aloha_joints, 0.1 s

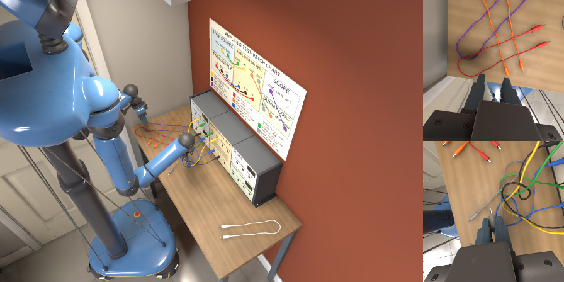R joints -9 -8 114 25 -99 -71, 388 -75 139, 3 42 -91, 100 -8 0, 11. L joints 12 -22 132 2 -102 -12, 315 258 151, 14 0 -99, -1 -100 0, 30. Torso joints 827. Base. Camera 18 -981 1318, 35 57 -74, 85 -52 0
[0.207, -0.388, 2.298, 0.031, -1.777, -0.208, 0.32, -0.155, -0.132, 1.990, 0.429, -1.734, -1.241, 0.12, 0.827, 0.000, 0.000, 0.000]

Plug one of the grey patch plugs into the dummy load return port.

[0.206, -0.388, 2.298, 0.030, -1.777, -0.208, 0.32, -0.070, -0.169, 2.031, 0.395, -1.667, -1.094, 0.00, 0.827, 0.000, 0.000, 0.000]
